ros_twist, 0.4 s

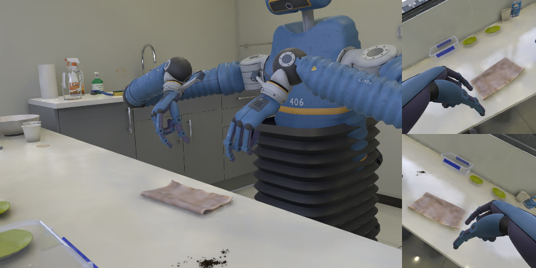R 552 -90 126, -9 34 -94, 100 5 -8, 27, tips 16 11 144, 15 73 142, 6 34 79, -9 32 70. L 539 165 126, -6 -34 -94, -100 -5 8, 28, tips 16 -10 144, 15 -73 142, 6 -34 80, -9 -31 70. Camera 1171 830 344, -60 -78 -18, -79 61 -5

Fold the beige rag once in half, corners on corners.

right_twist: {linear: {x: -0.001, y: -0.004, z: 0.012}, angular: {x: 0.00, y: -0.02, z: 0.00}}
right_gripper: {position: 0.027}
right_thumb: {thumb_x: 0.000, thumb_y: 0.000, thumb_z: 0.000}
right_index: {index_x: 0.000, index_y: 0.000, index_z: 0.000}
right_middle: {middle_x: 0.000, middle_y: 0.000, middle_z: 0.000}
right_ring: {ring_x: 0.000, ring_y: 0.000, ring_z: 0.000}
left_twist: {linear: {x: 0.000, y: 0.004, z: 0.011}, angular: {x: 0.00, y: -0.02, z: 0.00}}
left_gripper: {position: 0.029}
left_thumb: {thumb_x: 0.000, thumb_y: 0.000, thumb_z: 0.000}
left_index: {index_x: 0.000, index_y: 0.000, index_z: 0.000}
left_middle: {middle_x: 0.000, middle_y: 0.000, middle_z: 0.000}
left_ring: {ring_x: 0.000, ring_y: 0.000, ring_z: 0.000}
